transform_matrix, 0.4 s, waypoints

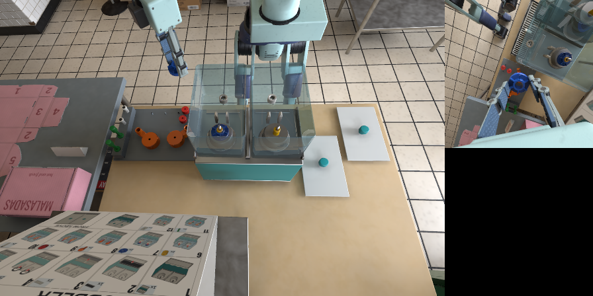R 392 -315 371, 0 0 -100, 79 62 0, 50. Base. Camera 827 -144 780, -41 -8 -91, -4 100 -7
matrix: -0.618 0.786 0.003 0.392 0.786 0.618 0.000 -0.315 -0.002 0.003 -1.000 0.371; gripper: 0.050
base: 0.000 0.000 0.000

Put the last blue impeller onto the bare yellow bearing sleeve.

matrix: -0.910 0.416 0.002 0.467 0.416 0.909 0.006 -0.169 0.000 0.006 -1.000 0.387; gripper: 0.040
